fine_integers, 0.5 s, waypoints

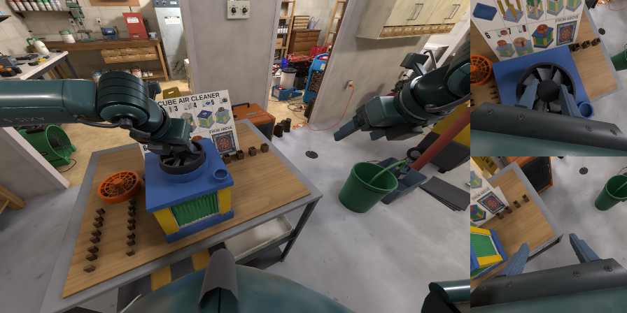R 421 -316 329, 54 0 -84, -2 -100 -1, 80. L 472 117 277, 54 -11 -84, -19 -98 1, 41. Base. Head -4 41. Camera 113 -6 550, 75 -5 -66, -7 -100 0
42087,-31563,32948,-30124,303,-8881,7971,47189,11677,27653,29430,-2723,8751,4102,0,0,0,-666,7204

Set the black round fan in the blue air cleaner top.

42072,-31566,32957,-30122,303,-8885,7971,47150,11628,25115,29362,-2691,8738,3511,7,-12,2,-669,7204
